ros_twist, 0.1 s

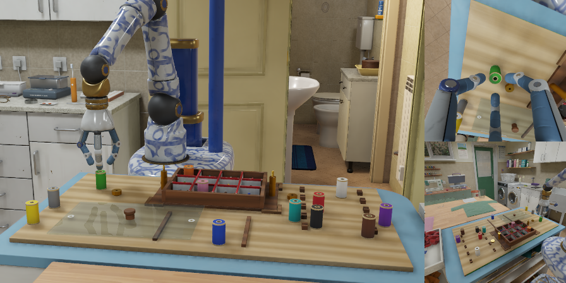R 394 -101 90, 0 1 -100, 21 98 0, 41, tips 0 -28 146, 25 14 147, -25 14 146. Base. Camera 1690 409 501, -96 -15 -25, -15 99 1

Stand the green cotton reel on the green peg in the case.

twist: {linear: {x: 0.000, y: -0.003, z: -0.065}, angular: {x: 0.00, y: 0.00, z: 0.00}}
gripper: {position: 0.041}
thumb: {thumb_x: 0.000, thumb_y: 0.000, thumb_z: 0.000}
index: {index_x: 0.000, index_y: 0.000, index_z: 0.000}
middle: {middle_x: 0.000, middle_y: 0.000, middle_z: 0.000}
cmd_vel: {linear: {x: 0.000, y: 0.000}, angular: {z: 0.00}}
